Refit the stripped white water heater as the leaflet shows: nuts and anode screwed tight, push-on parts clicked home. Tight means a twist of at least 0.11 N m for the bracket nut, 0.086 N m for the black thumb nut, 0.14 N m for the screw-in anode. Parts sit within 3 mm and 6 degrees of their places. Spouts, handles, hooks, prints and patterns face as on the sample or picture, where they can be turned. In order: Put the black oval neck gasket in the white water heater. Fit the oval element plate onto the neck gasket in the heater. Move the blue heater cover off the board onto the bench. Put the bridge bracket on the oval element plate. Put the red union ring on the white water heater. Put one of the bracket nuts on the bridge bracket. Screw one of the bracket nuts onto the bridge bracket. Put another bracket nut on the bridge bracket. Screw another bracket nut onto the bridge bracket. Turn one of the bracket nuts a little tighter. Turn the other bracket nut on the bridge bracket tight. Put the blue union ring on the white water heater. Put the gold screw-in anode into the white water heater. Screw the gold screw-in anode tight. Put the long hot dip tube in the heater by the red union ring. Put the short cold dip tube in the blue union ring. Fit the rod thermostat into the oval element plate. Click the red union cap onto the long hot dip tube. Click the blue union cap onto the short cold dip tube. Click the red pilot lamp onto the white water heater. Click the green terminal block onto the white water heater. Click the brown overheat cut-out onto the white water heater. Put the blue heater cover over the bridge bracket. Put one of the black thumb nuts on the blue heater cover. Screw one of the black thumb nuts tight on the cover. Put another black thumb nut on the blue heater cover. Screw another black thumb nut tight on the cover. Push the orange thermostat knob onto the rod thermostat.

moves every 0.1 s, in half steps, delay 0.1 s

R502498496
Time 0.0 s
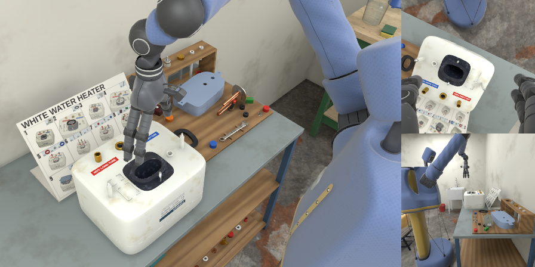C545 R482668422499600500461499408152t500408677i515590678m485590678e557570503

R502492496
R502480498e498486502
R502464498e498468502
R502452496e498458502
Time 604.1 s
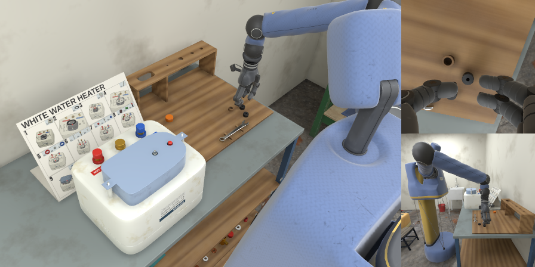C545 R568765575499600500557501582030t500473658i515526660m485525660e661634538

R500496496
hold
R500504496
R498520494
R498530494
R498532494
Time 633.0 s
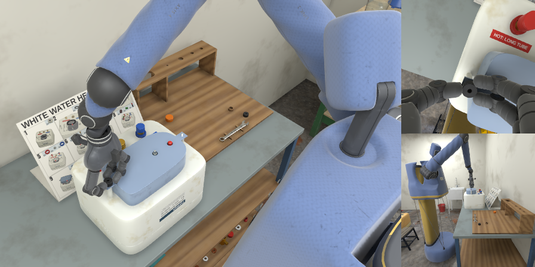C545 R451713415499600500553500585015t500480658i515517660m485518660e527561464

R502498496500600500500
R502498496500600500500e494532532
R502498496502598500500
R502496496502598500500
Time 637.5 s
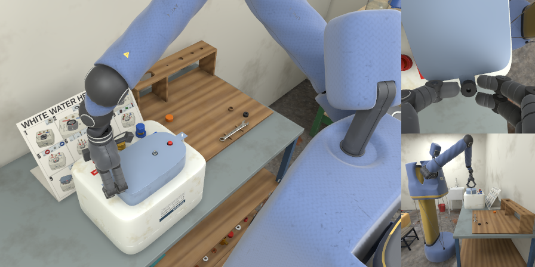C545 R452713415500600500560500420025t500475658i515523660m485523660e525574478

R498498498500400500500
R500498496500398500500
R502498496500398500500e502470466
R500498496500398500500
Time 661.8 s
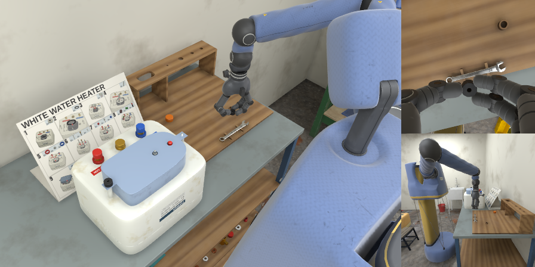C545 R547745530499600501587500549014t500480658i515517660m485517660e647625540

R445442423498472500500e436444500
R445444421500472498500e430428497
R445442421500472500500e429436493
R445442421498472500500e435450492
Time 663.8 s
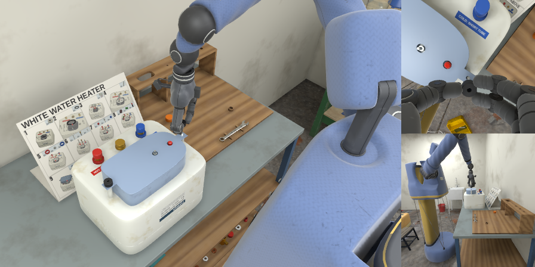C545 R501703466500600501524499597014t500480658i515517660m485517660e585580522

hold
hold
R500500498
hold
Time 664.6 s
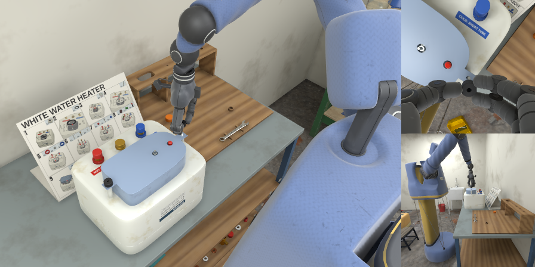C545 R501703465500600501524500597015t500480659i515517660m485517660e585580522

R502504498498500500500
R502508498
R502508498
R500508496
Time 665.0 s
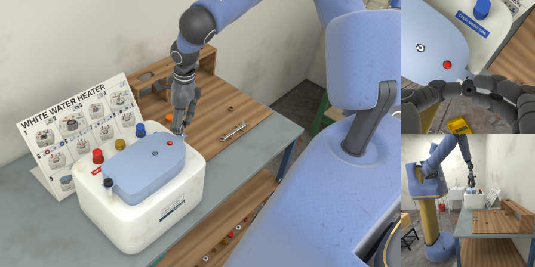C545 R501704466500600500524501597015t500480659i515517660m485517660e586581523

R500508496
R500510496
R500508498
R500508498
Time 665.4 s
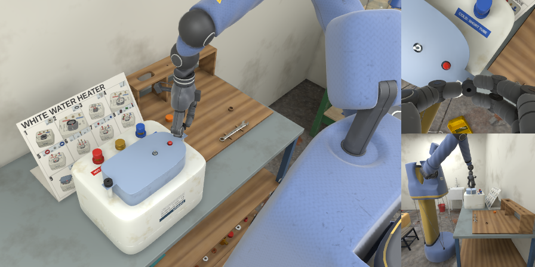C545 R501706465500600499524501597015t500480659i515517660m485517660e585583524

R500508496
R500508496
R500508496
R500508496
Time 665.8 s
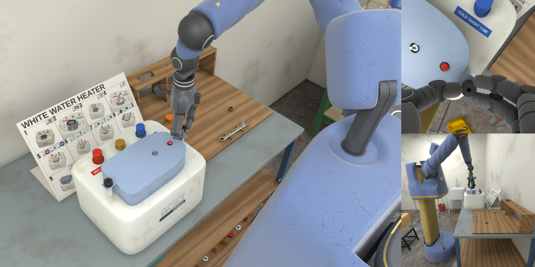C545 R501708466500600500524501597015t500480659i515517660m485517660e584584524

R500508496
R500508498e500504502
R500510498
R500508496
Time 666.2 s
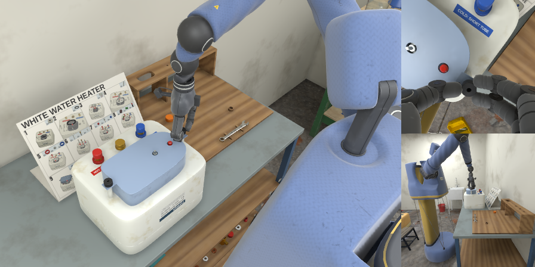C545 R501711466500600500524500597015t500480659i515517660m485517660e583585524

R500508496
R500506496
R500502496
R500498496
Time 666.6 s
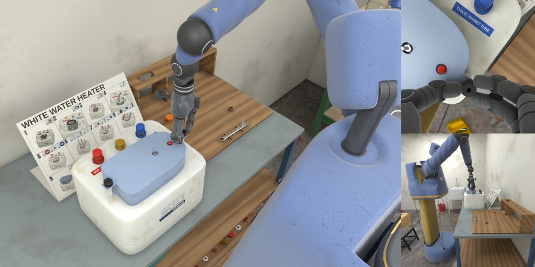C545 R501713466500600500524500597015t500479659i515517660m485517660e582586525

hold
hold
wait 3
R500498496500538500500
R500498496500578500500
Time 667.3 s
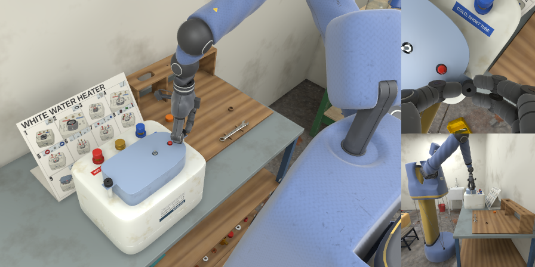C545 R501713466500600500527500596015t500479659i515517660m485517660e582586525

R500498496500594500500e503514508
R500498496502596500500
R500498496502594500500t500504498
R500498494500594500500e505516508
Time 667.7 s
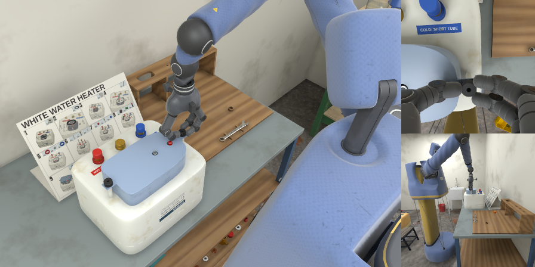C545 R501713466500600500583500556015t500479659i515517660m485517660e582588526

R500498494500594500500
R500498494500594500500e503514508
R500498494500594500500
R500498494500594500500e503514508
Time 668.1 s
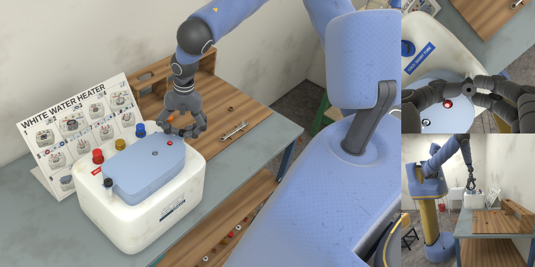C545 R501713466500600500599500489015t500479659i515517660m485516660e582591527

R500498494500594500500
R500498494500594500500
R500498494500594500500e504512506
R500498494502594500500
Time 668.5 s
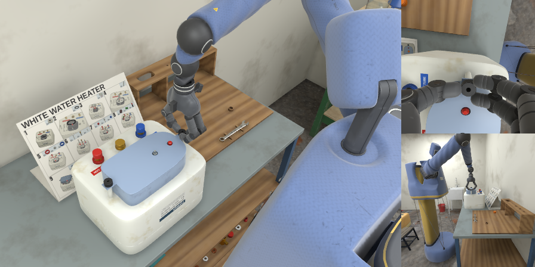C545 R501713466499600499569500427014t500479659i515516660m485515659e582593529

R499498492502594500500
R500498494500594500500e505514508
R500498494500594500500i500497498m500499500
R500498494500594500500
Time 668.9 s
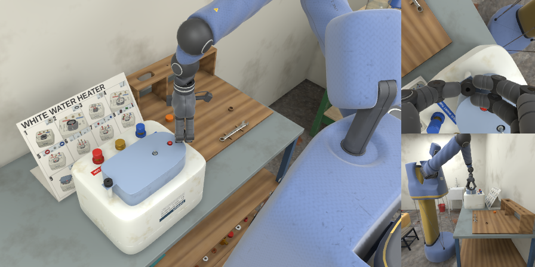C545 R501713466499600500505500400015t500478659i515516660m485515659e582595529

R500498494500594500500e502514506
R500498494500594500500t500506497i500497499
R498498494500594500500
R498498494500594500500e502512506
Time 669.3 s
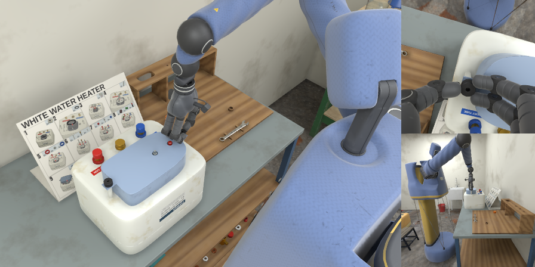C545 R501713466499600500439499421015t500478659i515516659m485515659e582597530

R500498494500594500500
R498498494500594500500
R498500494500594498500e498512504
R498498494500594498500
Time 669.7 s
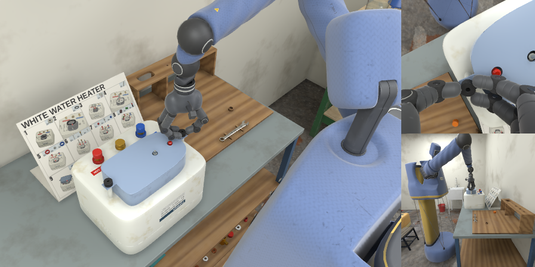C545 R501713466499600499402499479014t500478659i515516659m485515660e582600532

R498498494502594500500
R498498494500572500500e504502502
R498494494500534500500e504484494
hold
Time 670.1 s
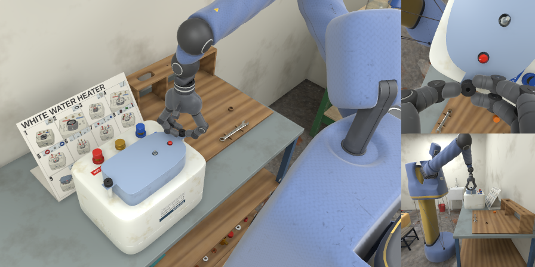C545 R501713466499600499407500537015t500478659i515516660m485515660e582601532

R498494494
R498494494500500500500
hold
hold
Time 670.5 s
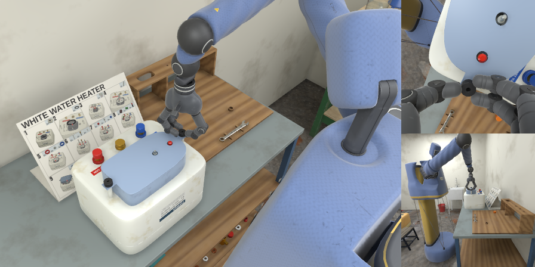C545 R502713466499600500408499539015t500479659i515516660m485516660e582599531

R500498496500500500500
hold
hold
hold
R500498498500500500500
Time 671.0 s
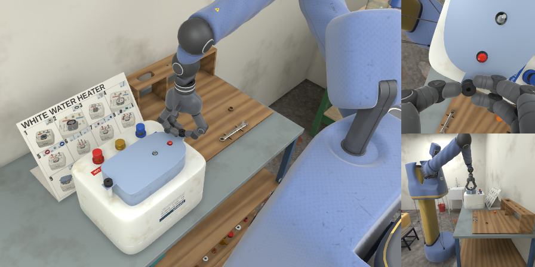C545 R502713466499600500408499539015t500479659i515516660m485516660e583599531

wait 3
Rt500504498i500498499m500499500
Rt500501500i500499500
Rt500499500i500501500m500501500
Rt500498500i500502500m500503500
R500498496t500496500i500504500m500504500
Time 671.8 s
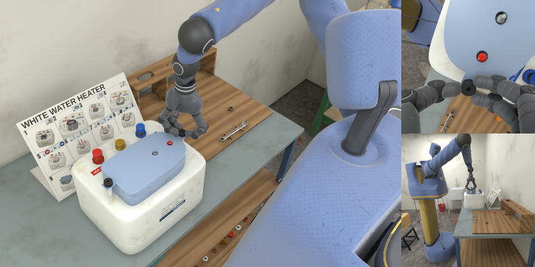C545 R502713466499600499408499539017t500477659i515517660m485516660e583599531

Rt500496500i500504500m500505500
Ri500504500m500505500
Rt500500499
hold
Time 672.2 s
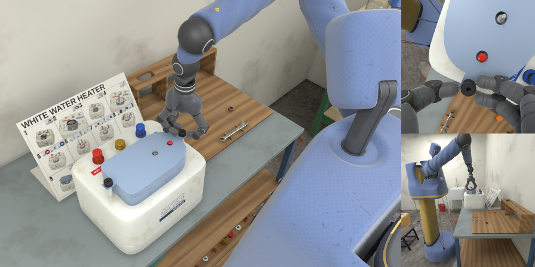C545 R502713466499600499408499539025t500474659i515521660m485521660e583599531

Rt500502500i500501500
R500498496500492500500e504490496
R500498496502462498500e499458482
R498496494502434500500e501460482
R498494494500424500500
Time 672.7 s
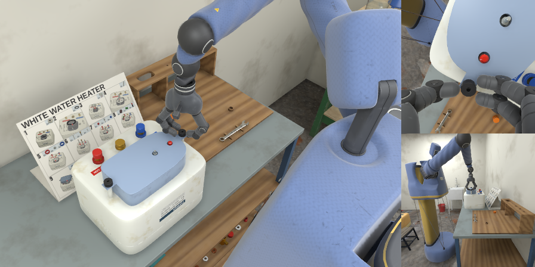C545 R502713466500600500404500528024t500476659i515523660m485523660e582595529

R502498496500416500500e506494500
R502500500500410500500
R500500498500406500500e504494498
R500498498500404500500
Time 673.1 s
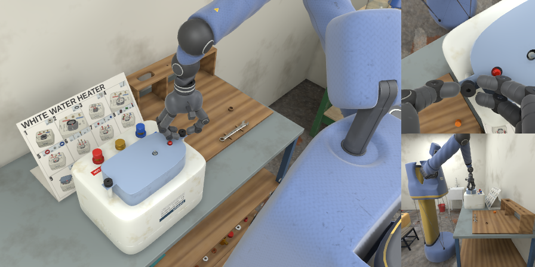C545 R502713466499600500409499458024t500476659i515523660m485523660e582591528

R498496496500404500500e504492498
R498496498500406500500
R498498498500406500500e502492496
R500498498500404500500
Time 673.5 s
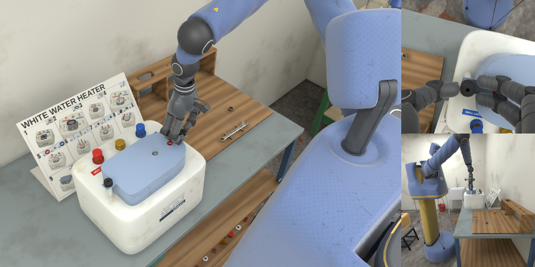C545 R501713466499600499459499409025t500476659i515523660m485523660e583589526

R500498496502404500500e502492496
R500498496502406500500
R498498496500406500500e502492496
R498498498500406500500
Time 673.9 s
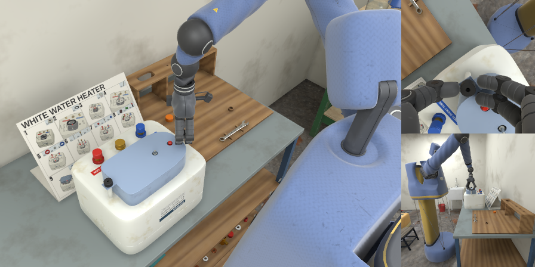C545 R501713466500600500520500402025t500476659i515523660m485523660e582587525

R498498498500406500500e504490496
R500498496500406500500
R500496496500408500500
R500498496500408500500e503512508
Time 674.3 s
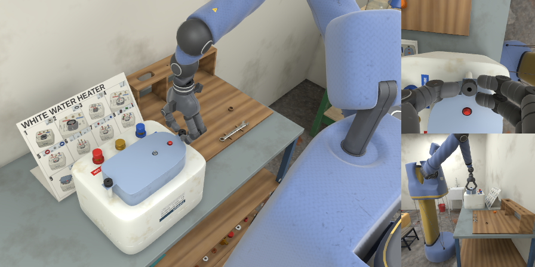C545 R501713466500600500584500446024t500476659i515523660m485523660e582584524

R500498496500406500500
R500498496500404500500
R500496494500406500500e502490496
R500498494500406500500
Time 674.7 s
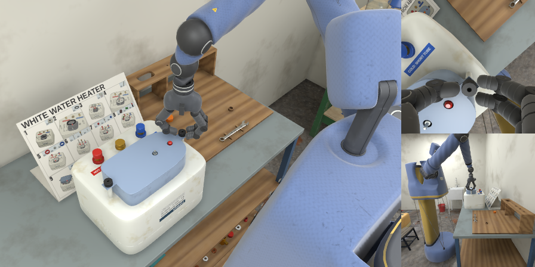C545 R501713466500600500600500505024t500476659i515523660m485523660e582585524

R500498494500404500500e504490496
R500498496500404500500
R500496496500406500500e506490498
R502498496500406500500
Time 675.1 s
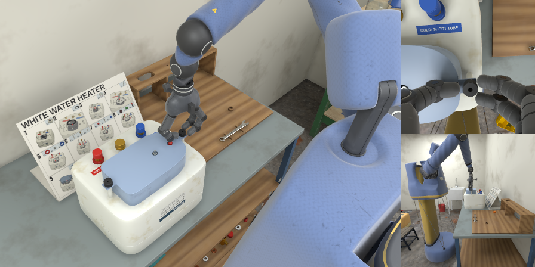C545 R501713465500600500566500575024t500476659i515523660m485523660e581581522

R502498496500406500500e504490496
R502498496500404500500
R500498496500404500500e506490498
R500498498500406500500
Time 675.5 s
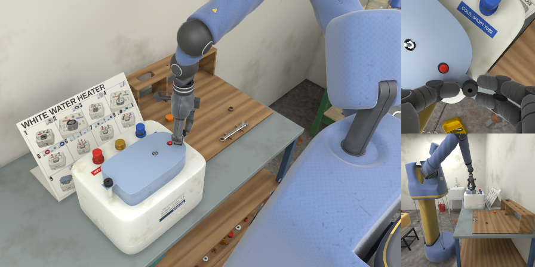C545 R501713465500600500510500600024t500476659i515523660m485523660e581579521

R502496498500406500500e506490496
R502498498500408500500t500504500i500496500m500496500
R502498496500430500500t500505500i500495500m500495500
R500498496500458500500t500505500i500495500m500495500e504496500
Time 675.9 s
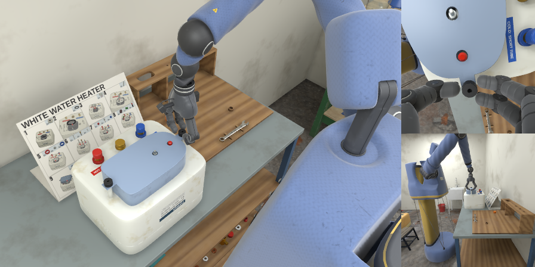C545 R501713465500600500443500582023t500477659i515522660m485522660e581577519

R500498498500482500500t500504500i500495500m500499500
Rt500498500i500495500m500501500
R498498496500500500500i500495500
Rt500501499i500499499m500497499
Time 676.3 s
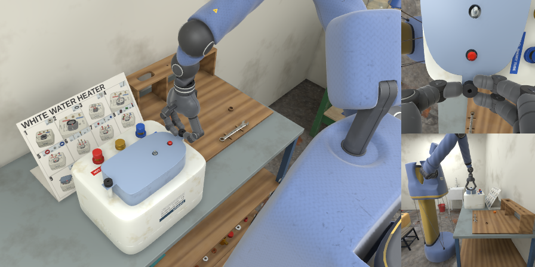C545 R502713465500600500428500569015t500480659i515516661m485520661e581576518

R500498498500504500500t500504498i500499498m500496498
R500496496500536500500t500503499i500500499m500497499
R500496496500572500500
R500498496500590500500t500503498i500499499m500497498e505514510
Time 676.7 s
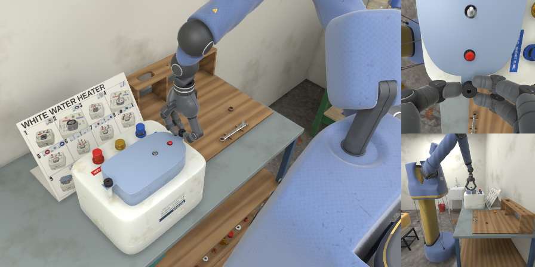C545 R501713465500600500442500581015t500480659i515515660m485519660e582577520

R500498496500594500500i500498499m500496498
R500496496502594500500
R500496496502596500500t500503498m500495498e503514512
R500496496500598500500t500504498i500497498
